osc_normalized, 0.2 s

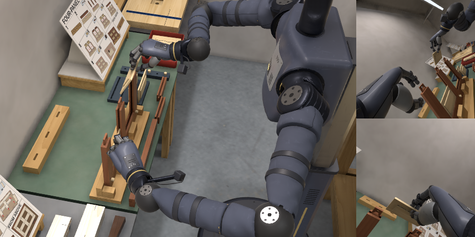R 549 -61 1173, 57 -4 -82, 81 -11 57, 1, tips 15 38 124, 24 53 126, 6 54 125, -10 42 56, -22 42 51. L 537 258 1113, 39 -60 -70, -38 58 -72, 35, tips 15 -22 125, 24 -72 126, 6 -72 125, -9 -40 66, -21 -39 60. Camera 353 1106 2125, 3 -71 -71, -99 -9 5

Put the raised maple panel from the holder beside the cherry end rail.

[-0.006, 0.000, -0.018, 0.008, -0.019, 0.000, 0.99, 0.000, 0.000, 0.000, 0.000, 0.000, 0.000, 0.000, 0.000, 0.000, 0.000, 0.000, 0.000, 0.000, 0.000, 0.000, 0.000, 0.000, 0.000, 0.000, 0.000, 0.000, 0.27, 0.000, 0.000, 0.000, 0.000, 0.000, 0.000, 0.000, 0.000, 0.000, 0.000, 0.000, 0.000, 0.000, 0.000, 0.000]
